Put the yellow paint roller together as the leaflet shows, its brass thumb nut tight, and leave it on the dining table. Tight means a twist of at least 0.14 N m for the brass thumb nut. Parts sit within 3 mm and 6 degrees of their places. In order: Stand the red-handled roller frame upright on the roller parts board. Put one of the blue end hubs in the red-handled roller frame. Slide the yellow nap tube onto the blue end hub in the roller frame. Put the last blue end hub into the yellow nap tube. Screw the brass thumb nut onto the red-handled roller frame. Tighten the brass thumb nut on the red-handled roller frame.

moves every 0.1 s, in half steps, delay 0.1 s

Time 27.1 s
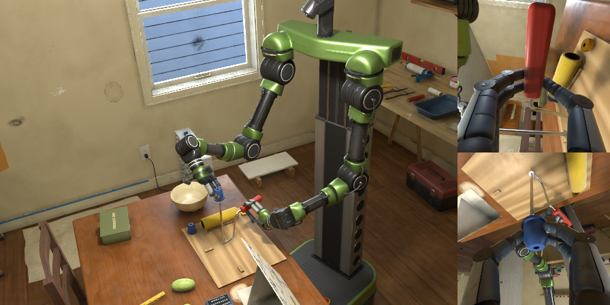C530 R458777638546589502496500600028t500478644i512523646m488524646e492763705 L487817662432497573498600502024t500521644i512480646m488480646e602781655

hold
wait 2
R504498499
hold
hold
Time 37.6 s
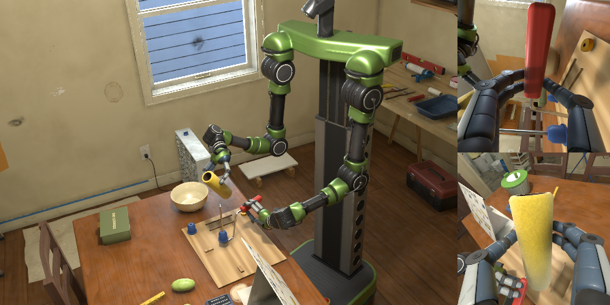C530 R456764649476542413407516534049t500468644i512534646m488534646e525780737 L487817662432497573498600502024t500520644i512480646m488480646e602781655

R522432446441470543500
R520458447447474538500
R515478456457480532500
R509492471472488522500
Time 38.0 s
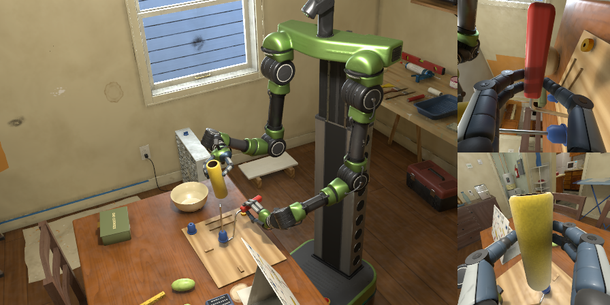C530 R459755641484512402401504517049t500468644i512534646m488534646e523780735 L487817662432497573498600502024t500520644i512480646m488480646e602781655

R506498485
hold
hold
hold
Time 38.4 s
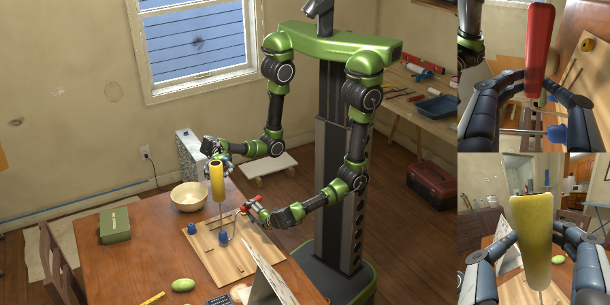C530 R460754638487502401401498513049t500468644i512534646m488534646e522780735 L487817662432497573498600502024t500520644i512480646m488480646e602781655

R504506501
R504514499499500502500
R506532500
R506548500501500502500
R504568501
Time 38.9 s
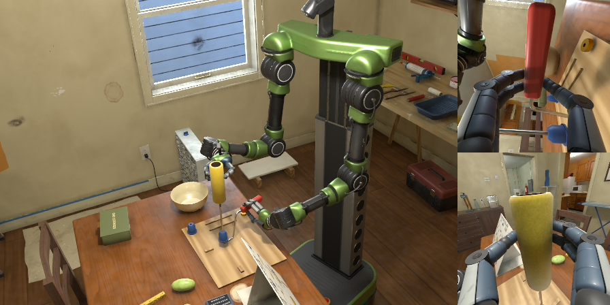C530 R461759638487501401401497513049t500468644i512534646m488534646e524780735 L487817662432497573498600502024t500520644i512480646m488480646e602781655

R503584503
R501598502
R501604502
R501608502
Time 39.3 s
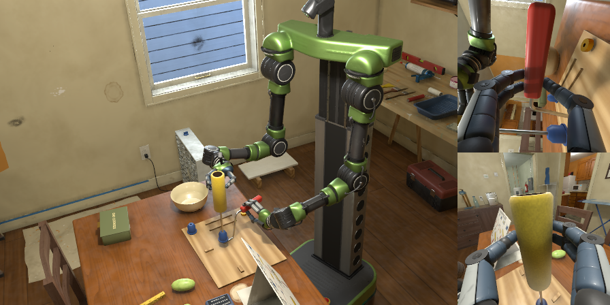C530 R460774638487502401401497513049t500468644i512534646m488534646e526780737 L487817662432497573498600502024t500520644i512480646m488480646e602781655

R501608504
R501604504
R499598504
R499584502
